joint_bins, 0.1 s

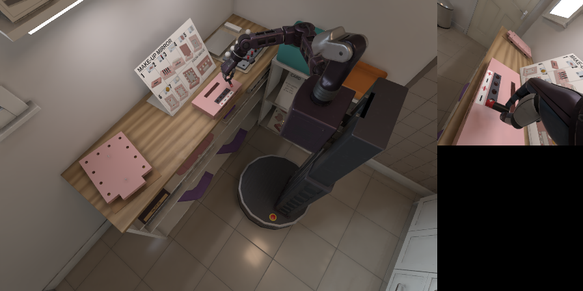R joints 71 57 -81 98 97 -51 -33, 501 -169 898, 2 0 -100, 41 91 1, 3, tips 13 27 104, 13 49 105, 6 36 56, -8 34 50, -18 33 45. Torso joints 653. Base. Camera 59 532 1817, 27 -34 -90, -83 -55 -4

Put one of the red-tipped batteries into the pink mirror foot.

128 129 125 141 102 135 145 0 128 128 128 128 128 128 128 128 128 128 128 128 128 128 128 128 128 128 128
